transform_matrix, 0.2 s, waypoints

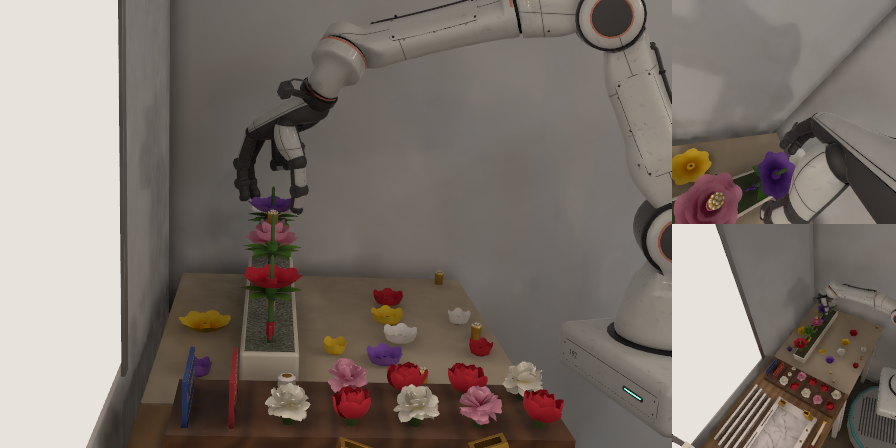R 624 -367 206, 0 -1 -100, 47 -88 0, 98, tips 22 7 177, 34 126 178, 9 126 178, -14 58 92, -30 55 84. Base. Camera 1030 1157 553, -32 -92 -24, -95 31 5
matrix: 0.881 0.473 -0.003 0.624 0.473 -0.881 -0.005 -0.367 -0.005 0.003 -1.000 0.206; gripper: 0.098; thumb: 0.022 0.007 0.177; index: 0.034 0.126 0.178; middle: 0.009 0.126 0.178; ring: -0.014 0.058 0.092; little: -0.030 0.055 0.084
base: 0.000 0.000 0.000

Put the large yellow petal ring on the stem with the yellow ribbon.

ring: -0.014 0.057 0.094
